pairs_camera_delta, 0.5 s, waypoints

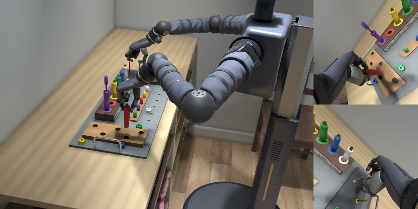R -106 -207 1860, -17 85 49, -98 -15 -9, 12, tips 17 28 106, 17 66 108, 6 44 74, -10 40 66, -21 39 59. L -112 13 1394, -12 94 32, 94 21 -27, 8, tips 15 -29 124, 16 -60 125, 7 -44 67, -10 -40 59, -21 -40 54. Base. Camera 854, 5 -87 -50

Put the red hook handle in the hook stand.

R: position x=-1 y=+0 z=+1 rotation rx=-0.1 ry=+0.0 rz=-0.1 grip=+1 thumb thumb_x=+0 thumb_y=-1 thumb_z=+1 index index_x=+0 index_y=+1 index_z=+0 middle middle_x=+0 middle_y=+0 middle_z=+0 little little_x=+0 little_y=+0 little_z=+0 | L: position x=-3 y=-91 z=+77 rotation rx=-0.1 ry=+0.0 rz=-0.1 grip=-8 thumb thumb_x=+1 thumb_y=-10 thumb_z=-2 index index_x=+1 index_y=+9 index_z=-3 middle middle_x=+0 middle_y=-1 middle_z=-4 ring ring_x=-1 ring_y=-2 ring_z=-3 little little_x=+0 little_y=-1 little_z=-2 | base forward=+0 left=+0 turn_left=+0.0
